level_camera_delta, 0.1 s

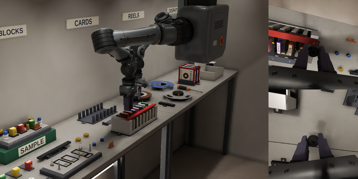R 22 685 2192, 0 100 0, -98 0 20, 26. L -21 624 1807, 0 100 0, -48 0 -88, 26. Base. Camera 1626, 0 28 96, 100 -1 0

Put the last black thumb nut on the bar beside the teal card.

R519488471500468500474 L500500500500500500474 B500500500
